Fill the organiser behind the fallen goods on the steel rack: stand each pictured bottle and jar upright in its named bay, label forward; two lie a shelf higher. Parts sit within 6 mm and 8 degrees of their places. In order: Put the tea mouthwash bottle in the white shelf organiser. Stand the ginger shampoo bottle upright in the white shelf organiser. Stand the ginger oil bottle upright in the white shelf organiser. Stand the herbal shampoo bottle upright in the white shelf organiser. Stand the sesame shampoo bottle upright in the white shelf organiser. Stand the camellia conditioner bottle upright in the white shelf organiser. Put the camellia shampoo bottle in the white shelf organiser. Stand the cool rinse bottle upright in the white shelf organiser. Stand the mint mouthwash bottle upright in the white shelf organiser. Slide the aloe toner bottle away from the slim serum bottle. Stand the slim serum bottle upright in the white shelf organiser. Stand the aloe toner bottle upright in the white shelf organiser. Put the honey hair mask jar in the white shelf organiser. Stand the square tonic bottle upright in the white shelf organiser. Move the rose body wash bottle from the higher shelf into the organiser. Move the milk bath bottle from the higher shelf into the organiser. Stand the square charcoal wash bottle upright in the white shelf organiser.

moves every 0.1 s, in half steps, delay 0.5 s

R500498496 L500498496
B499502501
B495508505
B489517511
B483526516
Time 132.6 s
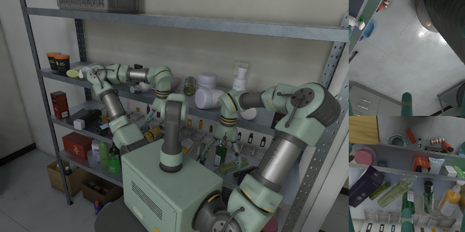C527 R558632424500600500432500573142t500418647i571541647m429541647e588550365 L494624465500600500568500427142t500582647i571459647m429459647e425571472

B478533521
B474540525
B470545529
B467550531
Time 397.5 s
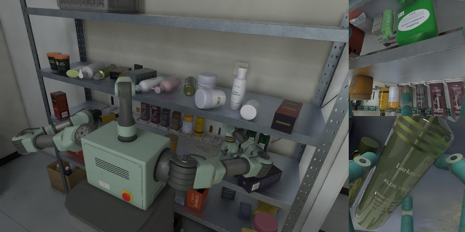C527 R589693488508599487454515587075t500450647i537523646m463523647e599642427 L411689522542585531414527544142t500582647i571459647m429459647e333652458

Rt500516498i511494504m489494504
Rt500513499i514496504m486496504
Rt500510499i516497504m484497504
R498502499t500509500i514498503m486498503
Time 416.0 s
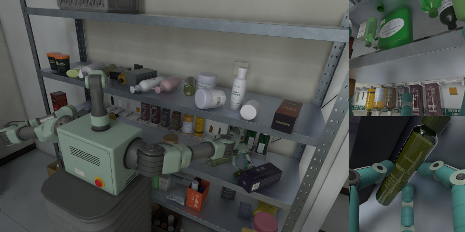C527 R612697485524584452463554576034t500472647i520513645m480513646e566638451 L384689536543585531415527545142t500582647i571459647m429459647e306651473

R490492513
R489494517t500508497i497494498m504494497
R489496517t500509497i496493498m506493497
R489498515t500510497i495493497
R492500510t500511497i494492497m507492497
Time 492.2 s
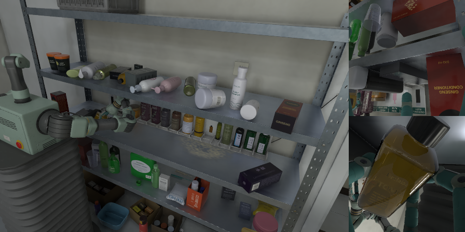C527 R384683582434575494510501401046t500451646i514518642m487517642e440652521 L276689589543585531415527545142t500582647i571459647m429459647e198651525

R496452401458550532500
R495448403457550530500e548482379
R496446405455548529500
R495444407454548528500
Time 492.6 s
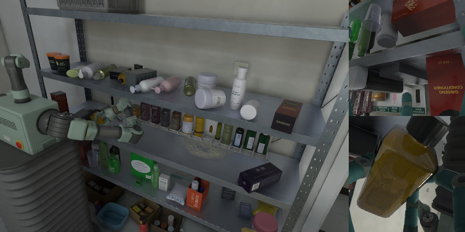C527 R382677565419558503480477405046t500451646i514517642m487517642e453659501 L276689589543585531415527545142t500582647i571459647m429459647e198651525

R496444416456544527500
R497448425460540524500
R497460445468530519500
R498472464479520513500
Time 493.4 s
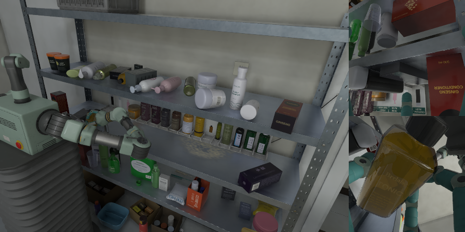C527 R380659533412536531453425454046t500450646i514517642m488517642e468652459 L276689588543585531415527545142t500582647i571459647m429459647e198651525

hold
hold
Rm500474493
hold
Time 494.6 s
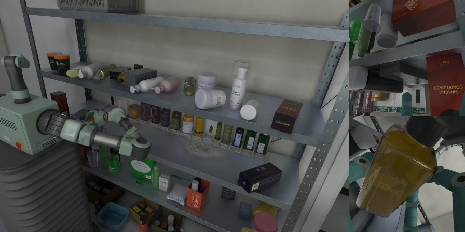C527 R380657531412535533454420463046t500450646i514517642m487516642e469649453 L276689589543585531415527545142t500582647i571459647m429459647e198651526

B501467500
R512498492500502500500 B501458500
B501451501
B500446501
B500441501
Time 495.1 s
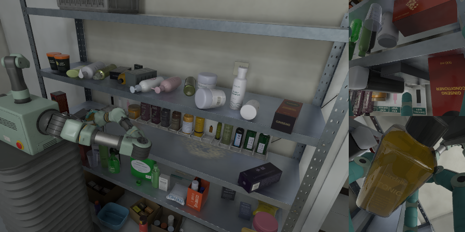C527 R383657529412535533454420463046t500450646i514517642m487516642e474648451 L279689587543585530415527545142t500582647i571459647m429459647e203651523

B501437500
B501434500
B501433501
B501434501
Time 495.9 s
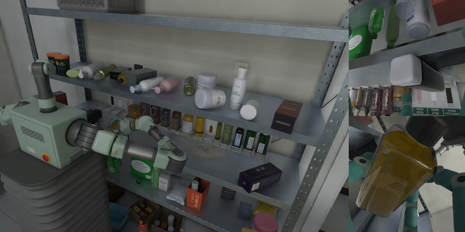C527 R424657509413535534453420463046t500450646i514517642m487516642e511648433 L321689567543585531415527545142t500582647i571459647m429459647e240651505

B501457500
B500465500
B500474500
B500484500
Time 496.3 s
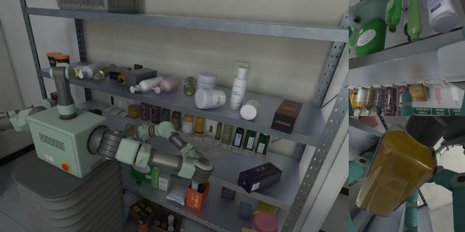C527 R450657497412535533454419463046t500450646i514517642m487516642e536648421 L346689554542585531414526544142t500582647i571459647m429459647e265651493

B500493500
hold
hold
hold
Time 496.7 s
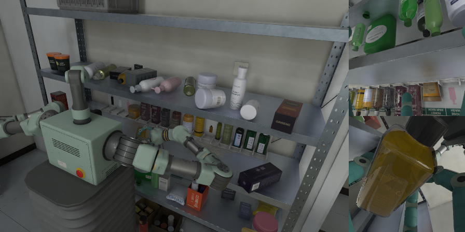C527 R466657489412535533454419463046t500450646i514517642m487516642e554648413 L362689546542585531414526544142t500582647i571459647m429459647e282651484

hold
hold
R508494501497504503500
R512492512491512505500
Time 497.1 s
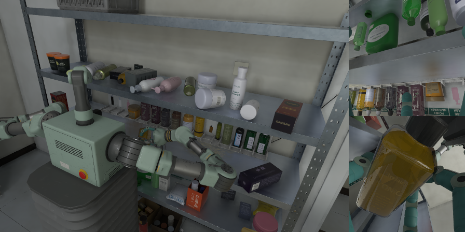C527 R467657488412535533454420463046t500450646i514517642m487516642e558648412 L363689545542585531414527544142t500582647i571459647m429459647e286651482

R523486529482526512500
R536482543473538517500
R549480553466546525500
R558480559462550530500
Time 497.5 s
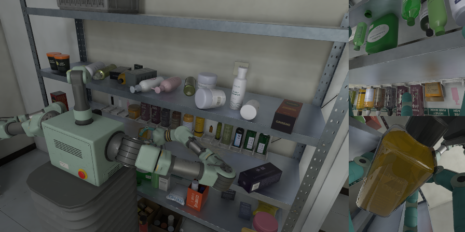C527 R467657488412535533454420463046t500450646i514517642m487516642e558648411 L364689546542585531414527544142t500582647i571459647m429459647e286651482

R566482560461554531500
R570484560460554533500
R576486558463554537500
R576490556465554537500
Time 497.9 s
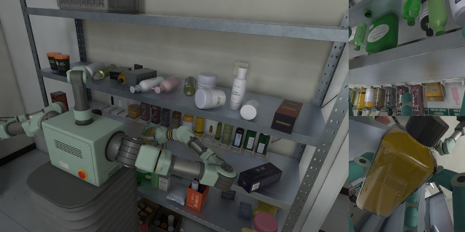C527 R472655495416533544456412481046t500450646i514516642m487516642e558647410 L363689546542585531414527544142t500582647i571459647m429459647e286651482

R582494554466554540500
R584498553468554541500
R589502550471554544500
R590506549473552545500e502480505
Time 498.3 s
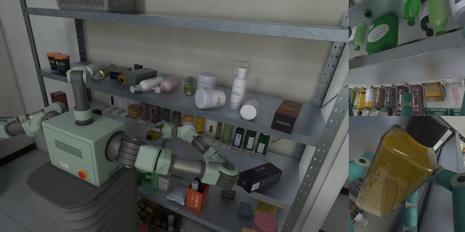C527 R485652506427530562474405516046t500449646i514516642m487516642e559643408 L364689545542585531414527544142t500582647i571459647m429459647e286651482

R593512547475552548500e501488507
R594516546479552550500e500504504
R595522542483554551500e498522506
R597528538487554553500
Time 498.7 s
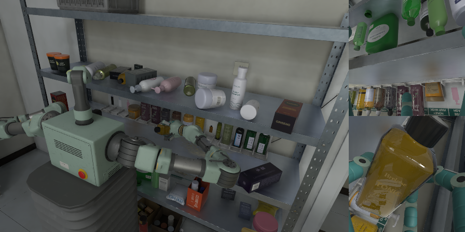C527 R502652519446529579512410541045t500449646i513516642m487516642e559638406 L364689545542585531414527544142t500582647i571459647m429459647e286651482

R596534534491552553500
R595540531497552553500
R591544525502554553500
R587550519505556554500
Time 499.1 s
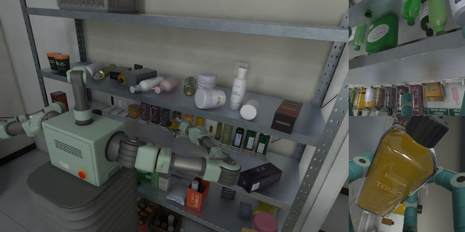C527 R517655527462527589547423543046t500449646i513516642m487516642e559637407 L364689545542585531414527544142t500582647i571459647m429459647e286651482

R584552511508556553500
R581556508511556550500
R578560506514556549500
R573562511516556546500
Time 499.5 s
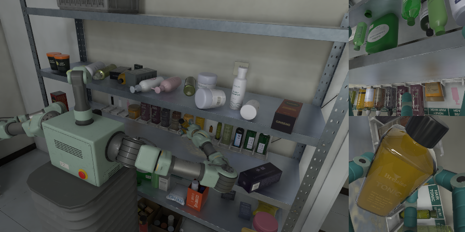C527 R535662534484523596580446526046t500449646i513516642m487516642e558646408 L364689545542585531414527544142t500582647i571459647m429459647e286651482

R568558524514548538500
R559548535509538530500
R538530538506524518500
R522512531
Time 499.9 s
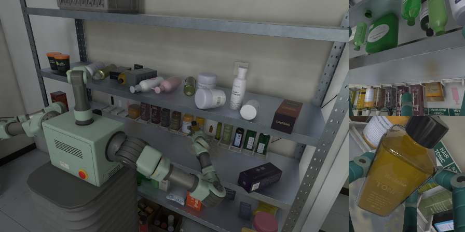C527 R551671537511517598596474494046t500449646i513516642m487516642e550669409 L364689545542585531414527544142t500582647i571459647m429459647e286651482

R508502516503504503500
Rt500543486i498473492
hold
R499494497
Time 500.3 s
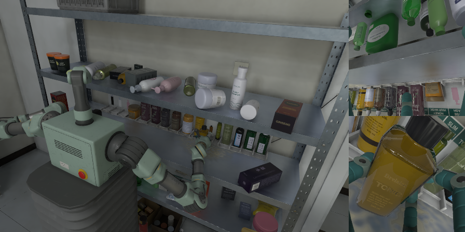C527 R564682541534515593594497466046t500450646i513516642m487516642e535690418 L364689546542585531414527544142t500582647i571459647m429459647e286651482

hold
hold
hold
hold
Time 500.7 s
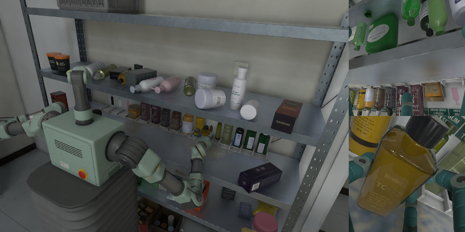C527 R566683545536514592593500463046t500450646i513516642m487516642e531693423 L364689546542585531414527544142t500582647i571459647m429459647e286651482

R499494497
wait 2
R499498497
R496500498498502499500
R496504498
R497506497
R500508496497500501500
R500508496
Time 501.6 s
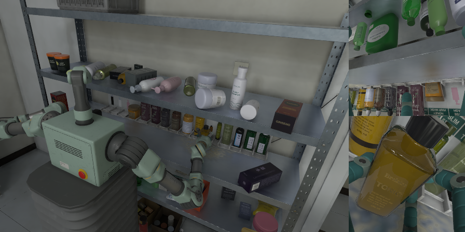C527 R566683545536514592593500463046t500450646i513516642m487516642e531693424 L364689546542585531414527544142t500582647i571459647m429459647e286651482

R499506497500500500500
R499506497
R499504497
hold
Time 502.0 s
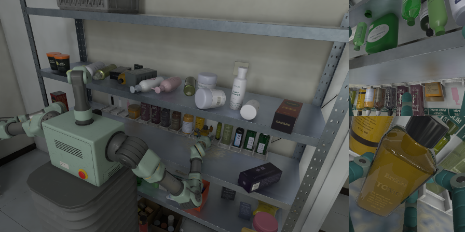C527 R565684545537515592593499463046t500450646i513516642m487516642e530693424 L364689546542585531414527544142t500582647i571459647m429459647e286651482

R499496497
hold
hold
hold
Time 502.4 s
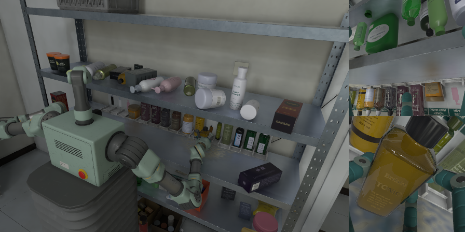C527 R565686545537516592593499463046t500450646i513516642m487516642e529694424 L364689546542585531414527544142t500582647i571459647m429459647e286651482

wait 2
Rt500539489i497477493m503478493
R499498497t500518497i499489497m501490497
R498498499t500499500i501500500m499500500
Rt500498500i502501500m498501500
R496498498t500498500i503501500m497501500
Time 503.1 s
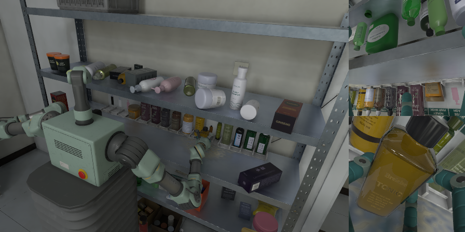C527 R565686545537516592593499463046t500450646i513516642m487516642e529694424 L364689546542585531414527544142t500582647i571459647m429459647e286651482

R496498498499500502500t500498500i504501500m496501500
Rt500493500i518507503m482507503
R498496499501500503500t500484500i536516503m464516503
Rt500486500i536512503m464513503
R499498497t500495500i522505501m479506501
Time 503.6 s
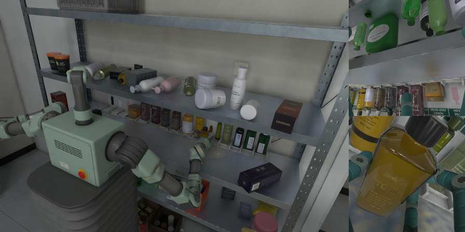C527 R565686545537515592593499463051t500446646i514519642m486518642e529694424 L364689545542585531414527544142t500582647i571459647m429459647e286651482

R499498497t500503500i507499500m493500500
Rt500507500m500498500
Rt500507500
R499498497t500506500
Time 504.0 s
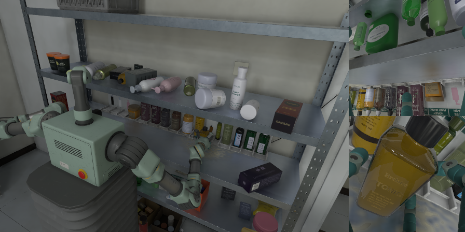C527 R564686545537516592593500463101t500432646i544531646m456530646e529694424 L363689546542585531414527544142t500582647i571459647m429459647e286651482

Rt500504500
hold
hold
hold
hold
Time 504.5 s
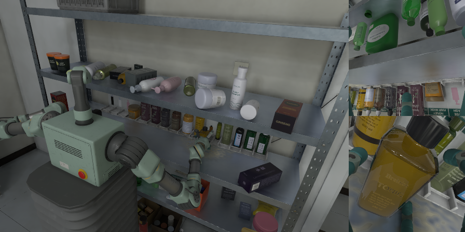C527 R564686545537516592593500463104t500438646i551530646m449530646e529695425 L363689546542585531414527544142t500582647i571459647m429459647e286651482

hold
R502498496
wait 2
R499494493
R496490488
R489482474
R485474459499498497500
R479470437496494490500
R478468417491490479500
R478470398486486466500
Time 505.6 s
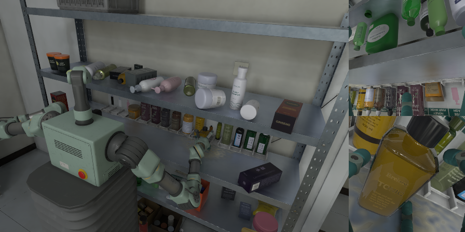C527 R564686545537516592593500463102t500441646i551530646m449530646e529695424 L363689546542585531414527544142t500582647i571459647m429459647e286651482

R478474387480480455500e556426372
R476480386476478444500e556408367
R474484392474478437500e547398377
R468490406474478433500
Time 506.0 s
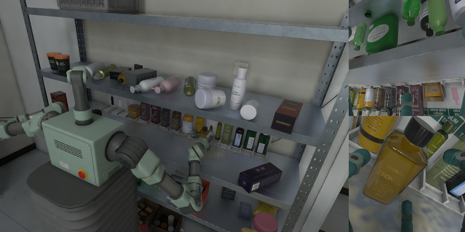C527 R560682535535516592594494465102t500441646i551530646m449530646e531693414 L363689546542585531414527544142t500582647i571459647m429459647e286651482

R464492420472478432500
R463496437472478432500
R462500452472480432500
R460504470469478433500
